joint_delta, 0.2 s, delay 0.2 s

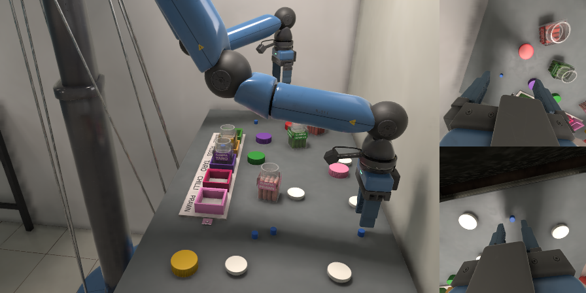R joints 29 24 60 0 -84 -9, 511 -456 59, 0 1 -100, -34 -94 0, 36. L joints -4 18 90 0 -108 4, 539 183 172, 0 0 -100, 0 -100 0, 94. Torso joints 804. Base. Camera 98 -992 541, 15 88 -45, 98 -18 -2

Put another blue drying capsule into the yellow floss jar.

R499502480499521501500 L500500499500500500500 B500500500
